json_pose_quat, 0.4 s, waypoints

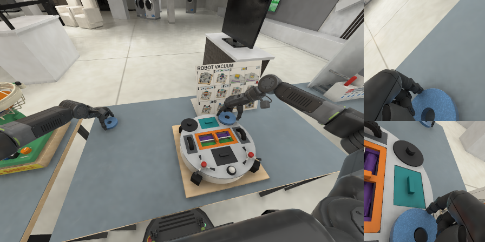R 471 -343 930, -1 1 -100, 49 87 0, 57, tips 14 -1 124, 15 98 125, 6 45 62, -10 43 56, -22 42 51. L 642 307 839, 0 0 -100, -97 24 0, 57, tips 15 2 125, 15 -97 126, 6 -44 71, -10 -40 63, -21 -39 56. Base. Head -11 46. Camera 91 -17 1381, 65 -14 -75, -20 -98 1
{"right": {"position": [0.471, -0.343, 0.930], "rotation": [0.006, -0.252, -0.968, -0.002], "gripper": 0.057, "thumb": [0.014, -0.001, 0.124], "index": [0.015, 0.098, 0.125], "middle": [0.006, 0.045, 0.062], "ring": [-0.010, 0.043, 0.056], "little": [-0.022, 0.042, 0.051]}, "left": {"position": [0.642, 0.307, 0.839], "rotation": [0.001, 0.616, -0.787, -0.001], "gripper": 0.057, "thumb": [0.015, 0.002, 0.125], "index": [0.015, -0.097, 0.126], "middle": [0.006, -0.044, 0.071], "ring": [-0.010, -0.040, 0.063], "little": [-0.021, -0.039, 0.056]}, "base": [0.000, 0.000, 0.000], "head": [-0.201, 0.800]}

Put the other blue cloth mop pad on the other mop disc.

{"right": {"position": [0.472, -0.343, 0.929], "gripper": 0.043, "thumb": [0.015, 0.001, 0.125], "index": [0.015, 0.097, 0.126], "ring": [-0.011, 0.042, 0.056]}, "left": {"position": [0.641, 0.306, 0.852], "rotation": [0.001, 0.615, -0.789, 0.000], "gripper": 0.042, "thumb": [0.015, -0.012, 0.126], "index": [0.016, -0.086, 0.128], "middle": [0.006, -0.044, 0.067], "ring": [-0.010, -0.040, 0.059], "little": [-0.021, -0.040, 0.053]}}
